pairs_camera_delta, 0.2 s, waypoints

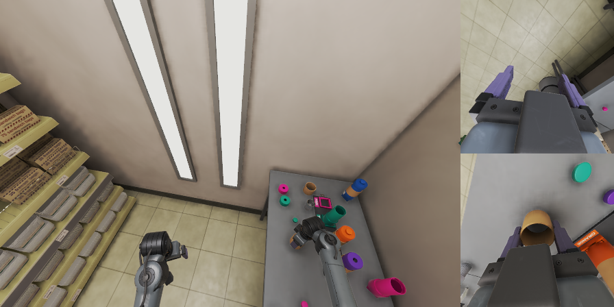R 341 438 856, 0 67 75, 81 -43 39, 62. L -231 420 683, 0 67 75, 97 -19 17, 94. Base. Head -15 48. Camera 1798, 0 -67 -75

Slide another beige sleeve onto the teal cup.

R: position x=+15 y=-25 z=-16 rotation rx=+0.0 ry=+0.0 rz=-0.8 grip=-8 | L: position x=+0 y=+0 z=+0 | base forward=+0 left=+0 turn_left=+0.0
